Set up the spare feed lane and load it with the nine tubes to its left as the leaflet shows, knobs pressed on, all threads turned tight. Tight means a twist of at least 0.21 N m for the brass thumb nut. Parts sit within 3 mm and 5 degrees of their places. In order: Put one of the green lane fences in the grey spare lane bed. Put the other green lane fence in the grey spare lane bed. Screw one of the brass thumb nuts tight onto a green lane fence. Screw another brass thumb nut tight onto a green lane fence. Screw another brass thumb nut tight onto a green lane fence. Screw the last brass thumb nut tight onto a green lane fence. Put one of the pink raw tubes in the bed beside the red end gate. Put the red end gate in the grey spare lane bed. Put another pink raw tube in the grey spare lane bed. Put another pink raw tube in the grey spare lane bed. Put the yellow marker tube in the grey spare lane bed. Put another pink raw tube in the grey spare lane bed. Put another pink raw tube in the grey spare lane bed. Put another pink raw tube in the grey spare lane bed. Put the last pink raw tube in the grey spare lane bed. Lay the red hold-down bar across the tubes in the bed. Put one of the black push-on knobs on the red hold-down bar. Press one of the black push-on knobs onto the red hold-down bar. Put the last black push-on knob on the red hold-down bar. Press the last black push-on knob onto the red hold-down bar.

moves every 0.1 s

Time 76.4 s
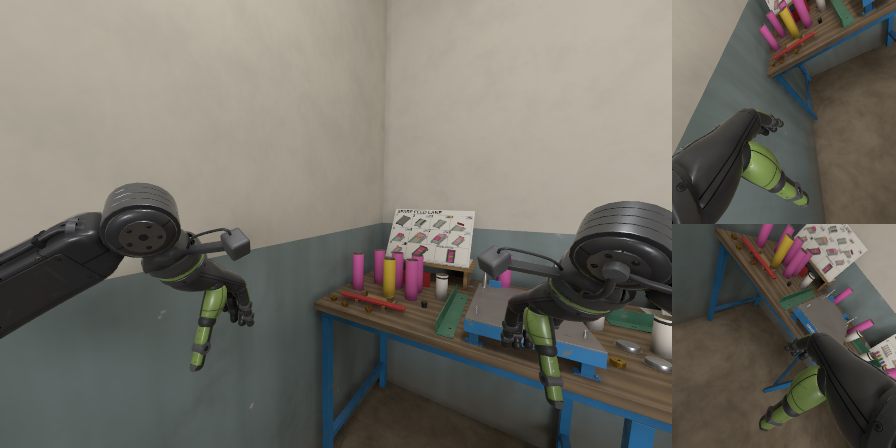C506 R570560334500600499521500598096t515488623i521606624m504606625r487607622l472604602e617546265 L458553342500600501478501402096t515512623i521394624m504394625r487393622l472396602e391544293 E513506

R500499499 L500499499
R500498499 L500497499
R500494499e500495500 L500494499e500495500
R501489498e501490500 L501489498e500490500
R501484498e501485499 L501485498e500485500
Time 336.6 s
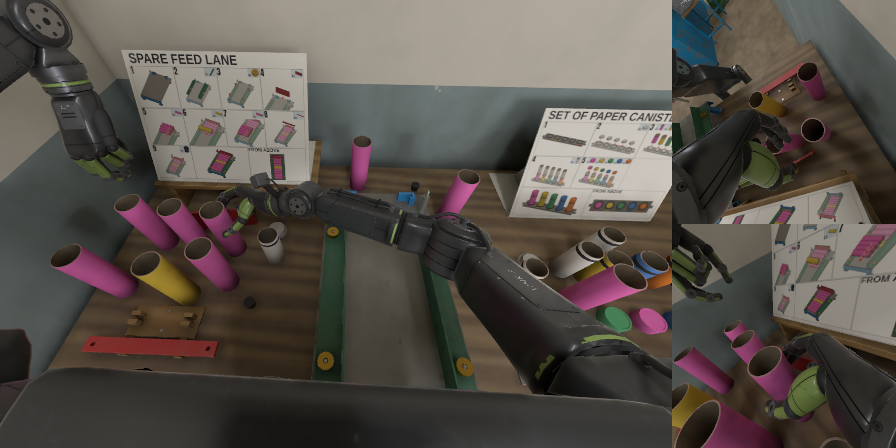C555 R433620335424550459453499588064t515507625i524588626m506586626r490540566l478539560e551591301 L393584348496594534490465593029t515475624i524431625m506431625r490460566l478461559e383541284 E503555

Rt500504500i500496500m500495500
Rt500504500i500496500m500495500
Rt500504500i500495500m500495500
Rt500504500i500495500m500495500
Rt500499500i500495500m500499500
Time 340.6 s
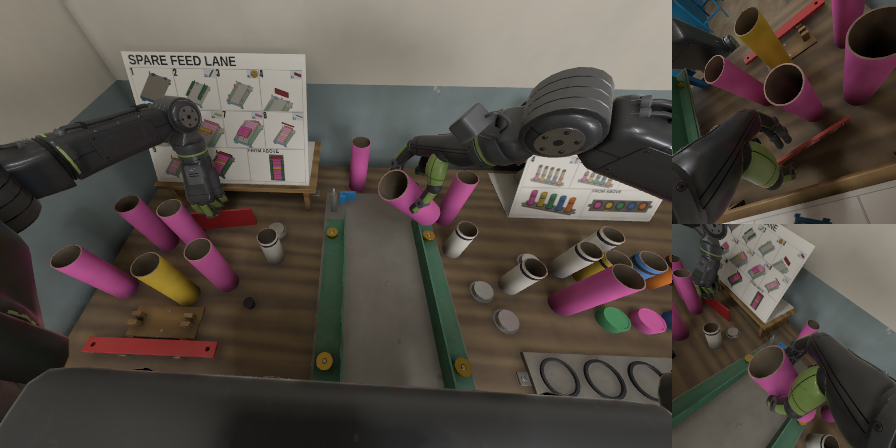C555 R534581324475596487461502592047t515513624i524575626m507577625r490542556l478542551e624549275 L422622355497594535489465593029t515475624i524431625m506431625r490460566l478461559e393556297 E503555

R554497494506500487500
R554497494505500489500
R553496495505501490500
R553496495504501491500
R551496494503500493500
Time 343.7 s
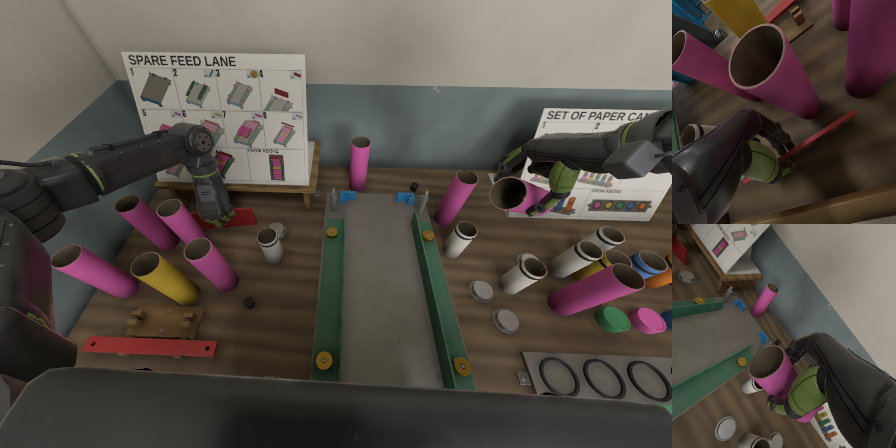C555 R578579321500600500462500592047t515513624i524575626m507577625r490542556l478542551e635549242 L422636355497594535490465593006t515466624i524444625m506445625r490460566l478461559e395562298 E503555

Lt500499500i500501500m500501500
Lt501491498i499502499m499502498r500500499l500500499
Lt502483495i498504498m499505497r500500497l501500497
Lt502481493i498508497m499508496
Lt502484494r500500497l501499497
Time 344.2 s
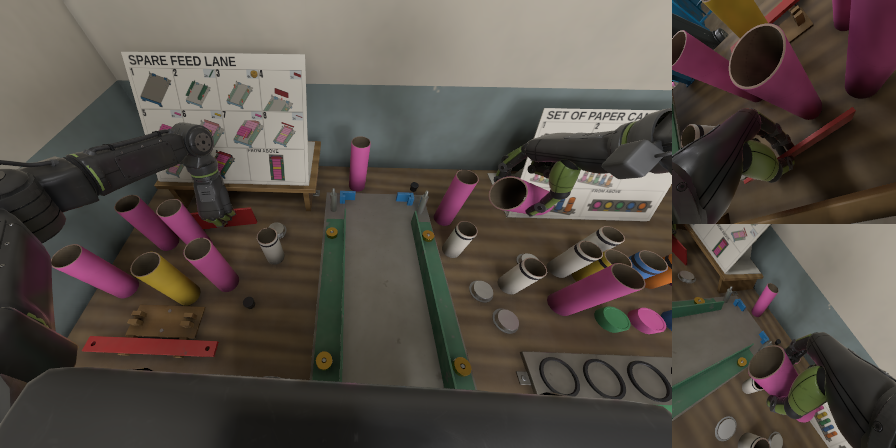C555 R578579321500600500462500592047t515513624i524575626m507577625r490542556l478542551e635549242 L422636355497594535490465593003t515463624i523445625m506446625r490460564l479461557e395562298 E503555

Lt501484494i498510496m499510495r500500497
Lr500500497l500500498
Lr500500497l500500498
Li498511496r500500497l500500498
hold
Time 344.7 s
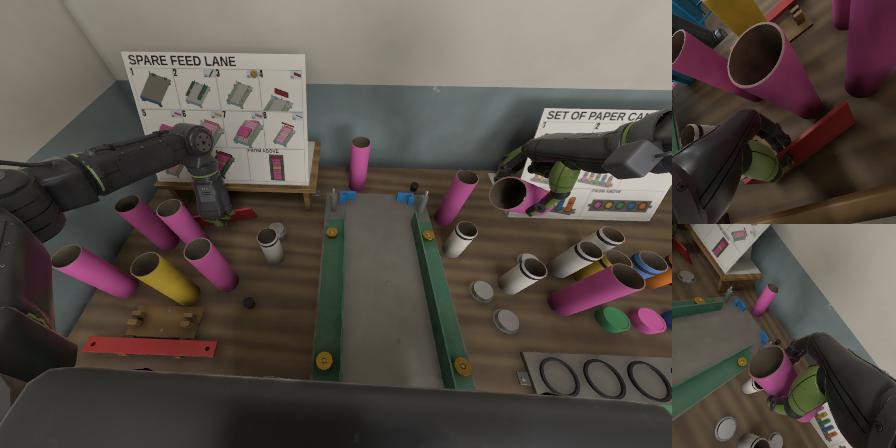C555 R578579321500600500462500592047t515513624i524575626m507577625r490542556l478542551e635548242 L423636355497594535490465593001t515462623i523445626m505447625r490460559l479460554e395562298 E503555

Lr500499498l500499498
L500496499
L500485499
L500471499r499499499l500499499e497484501
L500457499500497500500
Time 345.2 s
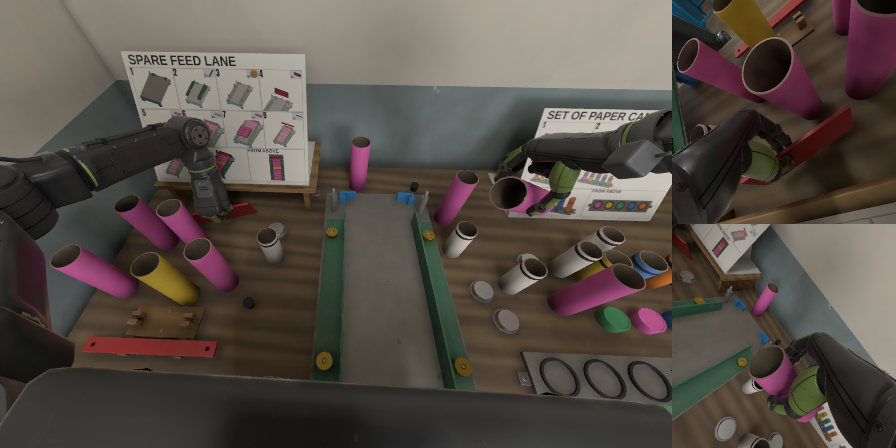C555 R578579321500600500462500592047t515513624i524575626m507577625r490542556l478542551e635548242 L423630355497594535490465593001t515462623i523445626m505447625r490459557l478459551e394558298 E503555

L502448499500494500500
L504444499500492499500t500485495m500508496r500499499
L506445499501490498500
L509446499501489498500
L512447499501487498500e502480501
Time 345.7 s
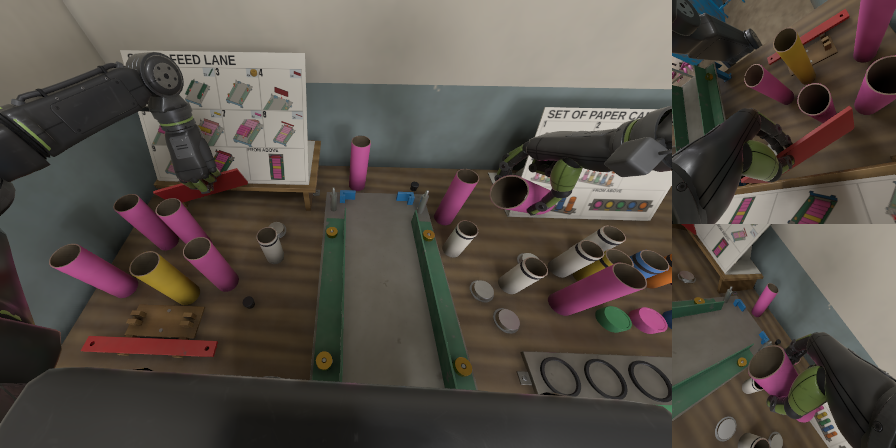C555 R578578321500600500462500592047t515513624i524575626m507577625r490542556l478542551e635548242 L425601355494593535475465590001t515462624i523446626m505447625r490458556l478458551e391548296 E503555

L516451499502484497500e502480500
L520455498503483497500e503483501
L522463497503482497500e504486502
L523469498504482497500
L523477498504482497500
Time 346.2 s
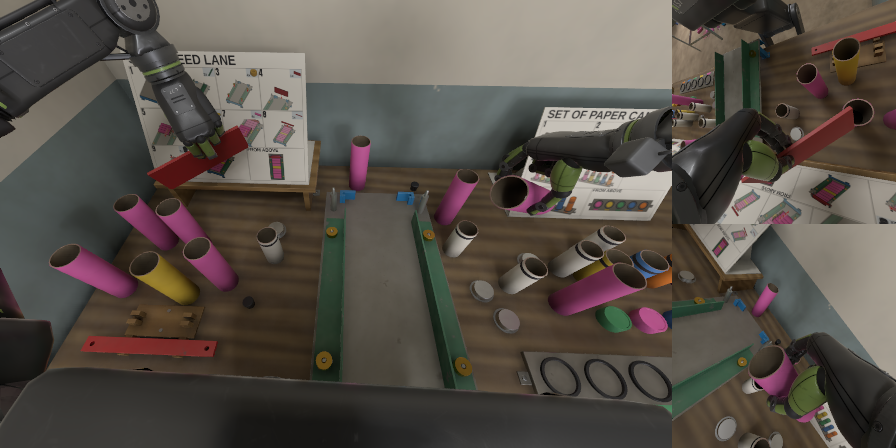C555 R578578321500600500462500592047t515513624i524575626m507577625r490542556l478542551e635548242 L434581354488592537449463577001t515462624i523446626m505447625r490458556l478458551e392539296 E503555

L525482498504482497500
L525487498504482497500
L526490497504482497500
L526494497504482497500
L527497497504482496500
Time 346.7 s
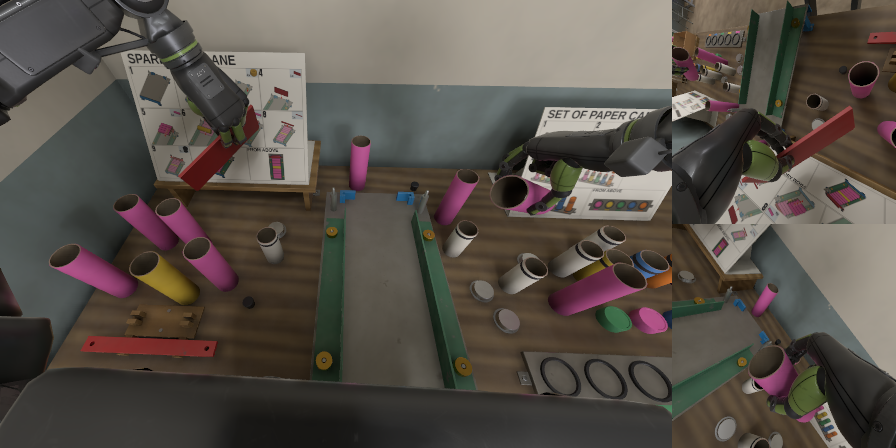C555 R578578321500600500462500592047t515513624i524575626m507577625r490542556l478542551e635548242 L449573354480590538422462550001t515462624i523446626m505447625r490458556l478458551e394537297 E503555

L527499497504482496500e503496502
L527502497504482497500e505494503
L527504497505482497500
L528505496505482497500
L527506496504482497500
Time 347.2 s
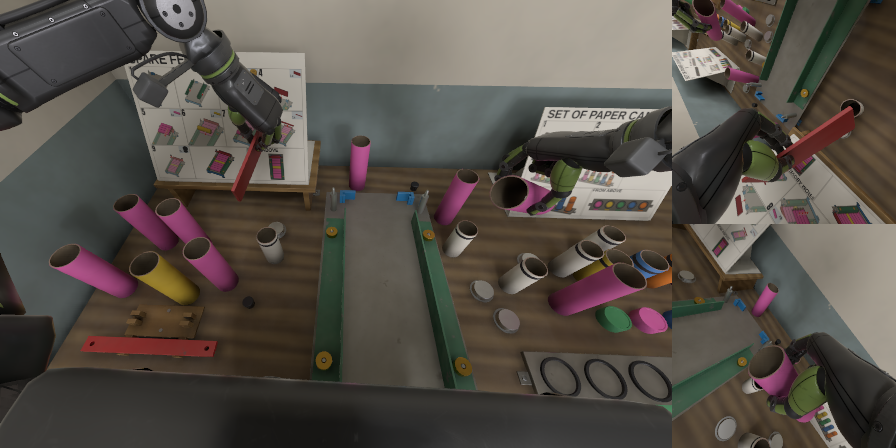C555 R578578321500600500462500592047t515513624i524575626m507577625r490542556l478542551e635548242 L464575353472589537408464517001t515462624i523446626m505447625r490458556l478458551e396535299 E503555

L528508497504483497500
L528509497505483497500
L528510496505482497500t499485494i498510495r500499500
L527510496505482496500
L527510496504482497500e521495512
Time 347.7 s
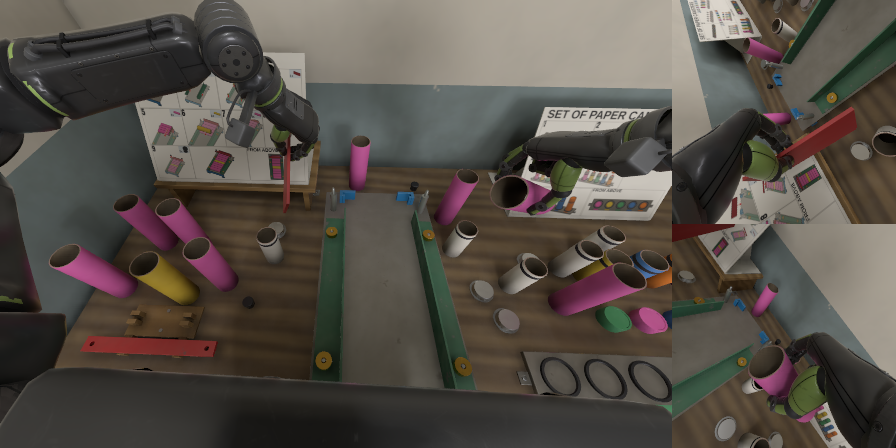C555 R578578321500600500462500592047t515513624i524575626m507577625r490542556l478542551e635548242 L480581351465588533406469483001t514463624i524447625m505447625r490457556l478458551e404534304 E503555

L526509495504482497500e523494512
L526508495504482496500e524496512
L525507496504482496500
L524505497503482496500
L524502501501482494500
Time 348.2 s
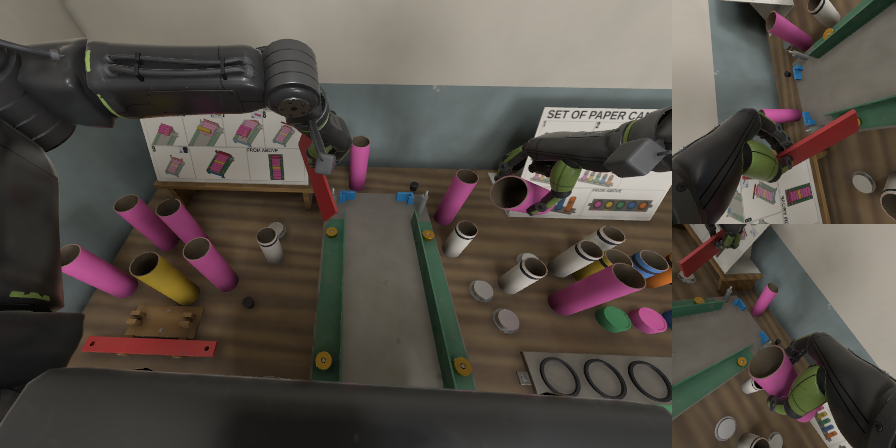C555 R577579321500600500462500592047t515513624i524575626m507577625r490542556l478542551e635548242 L494586350461588526416477451001t514463624i524447625m505447625r490457556l478458551e417533311 E503555

L522499506500483491500
L521497512498485490500
L521497517497486489500
L522498521497486488500
L522500522497486488500
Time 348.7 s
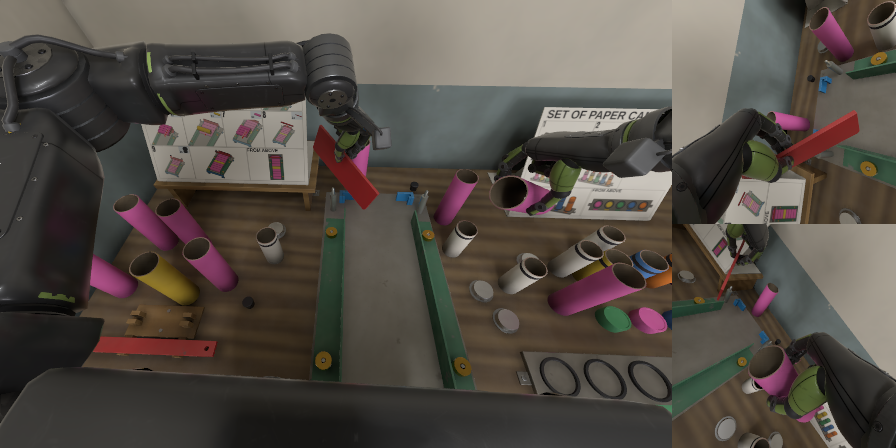C555 R577579321500600500462500592047t515513624i524575626m507577625r490542556l478542551e635548242 L506586356471595513429488430001t514463624i523447624m505447625r490457556l478458551e428536315 E503555

L521503521497485489500e520508505
L520505520498485489500e522508505
L519507518498485490500e521510504
L517510517498484490500e521513504
L516514516499484491500e521513503
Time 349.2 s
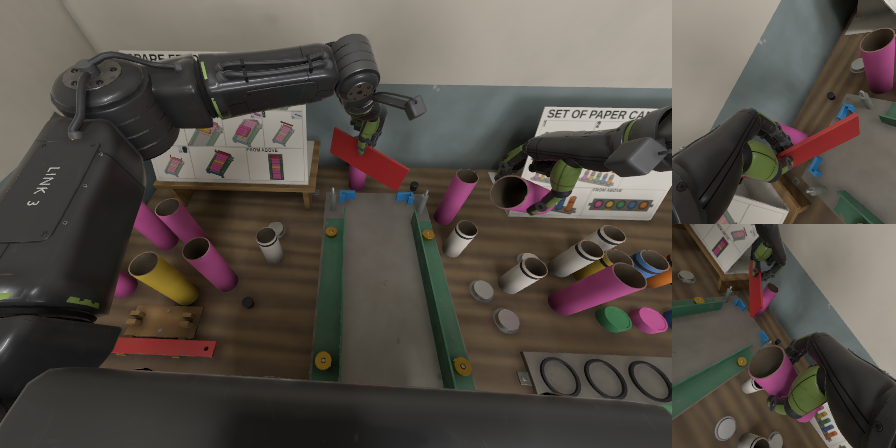C555 R577578321500600500462500592047t515513624i524575626m507577625r490542556l478542551e634548242 L519591368490600500453496412001t513463624i523447624m505447625r490457556l478458551e439541318 E503555

L514517514499484492500
L512521510499483492500
L510524507499483493500
L507529504500483494500t502484494i498508497
L504530502500483495500
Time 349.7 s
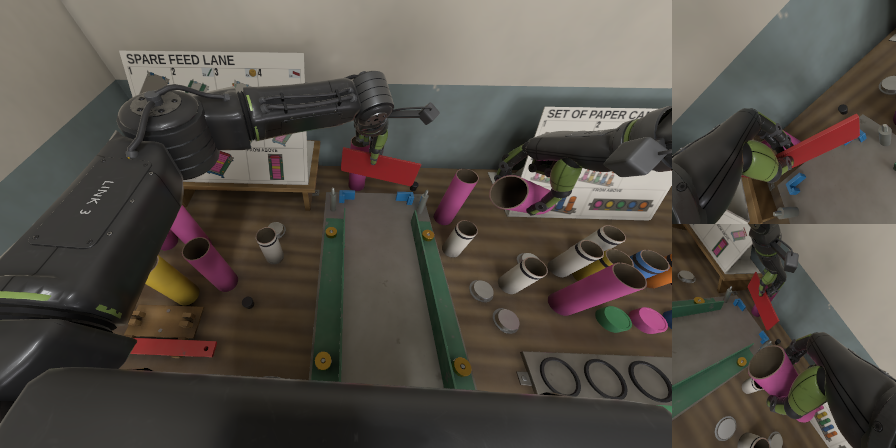C555 R577578321500600500462500592047t515513624i524575626m507577625r490542556l478542551e634548242 L526604374505600497483498402001t513463624i523447624m505447625r490457556l478458551e449550318 E503555

L501528499500487497500
L499523497500492498500e507512499
L498512497e504505500
L499502498
hold
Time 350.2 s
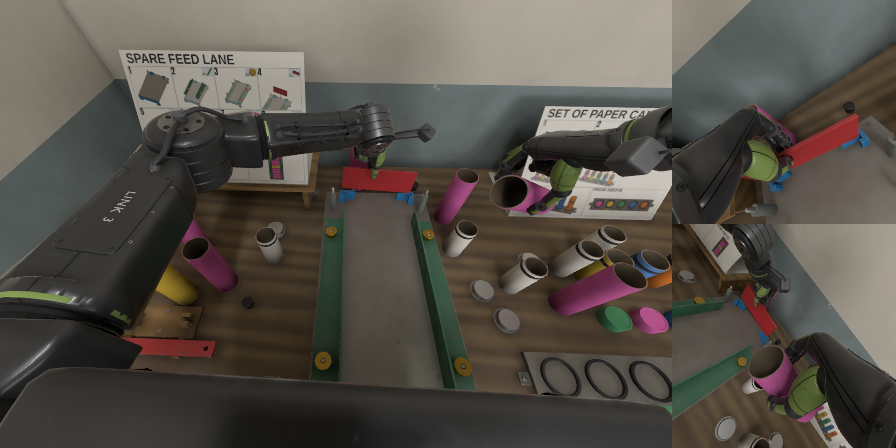C555 R577578321500600500462500592047t515513624i524575626m507577625r490542556l478542551e634548242 L527614374508600497496498400001t514463624i523447625m505447625r490457556l478458551e451555318 E503555

L499497499
hold
hold
Ri500491498m499491498r500501500
L498498499
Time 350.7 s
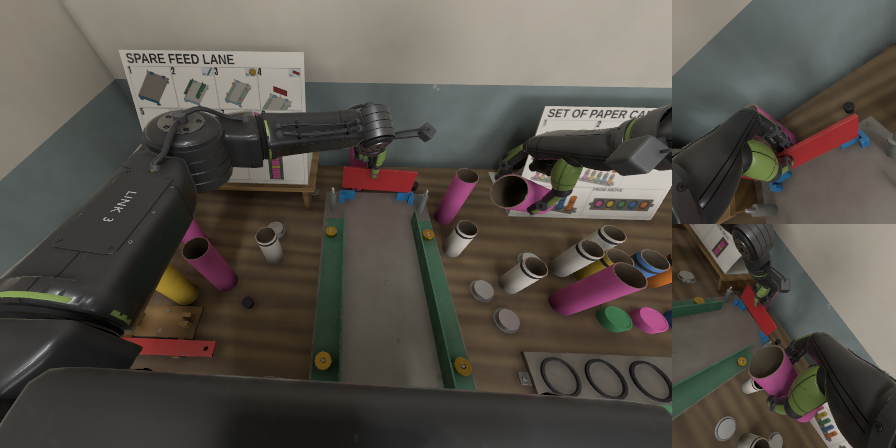C555 R577578321500600500462500592047t515513624i524575626m506577625r490543556l478542551e634548242 L527614374508600497496498400001t514463624i523447625m505447625r490457556l478458551e451555318 E503555

hold
hold
hold
L499501500498499499500
L499503501495498498500
